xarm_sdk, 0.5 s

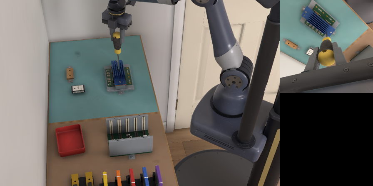R 542 107 256, 0 1 -100, -100 -10 0, 31. Base. Camera -256 1214 1245, 38 -61 -69, -85 -53 0
arm.set_servo_cartesian([542.1, 107.0, 255.8, -179.8, 0.5, -84.3])
arm.set_gripper_position(238)
base.move(0.0, 0.0, 0.0)

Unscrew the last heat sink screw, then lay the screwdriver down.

arm.set_servo_cartesian([570.1, 72.5, 255.6, -180.1, 0.5, -151.2])
arm.set_gripper_position(0)
